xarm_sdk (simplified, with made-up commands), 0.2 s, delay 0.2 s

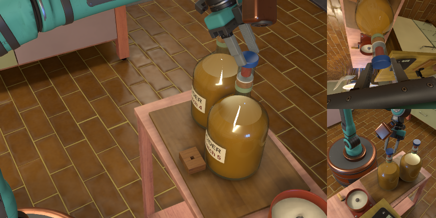R 654 -227 383, 10 -57 -82, 98 17 0, 45. Camera 9 -686 975, 46 54 -70, 75 -66 -1
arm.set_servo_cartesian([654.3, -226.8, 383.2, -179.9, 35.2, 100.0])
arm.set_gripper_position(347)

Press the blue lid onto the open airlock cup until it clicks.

arm.set_servo_cartesian([655.9, -229.0, 366.4, -180.0, 34.4, 99.9])
arm.set_gripper_position(246)
